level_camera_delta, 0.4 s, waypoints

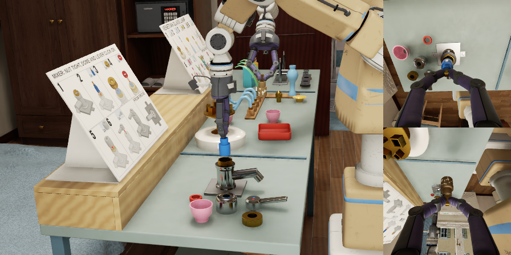R 198 347 1591, -14 82 -56, 97 0 -24, 1, tips 0 -8 145, 0 9 146. L 61 425 1305, 0 100 -3, 26 3 97, 2, tips 0 8 145, 0 -10 146. Base. Camera 589, -2 30 95, 100 5 0

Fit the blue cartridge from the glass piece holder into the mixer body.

R500500499500499499499t500529481i500454462 L499506500500500501498t500483491i500526485 B500500500
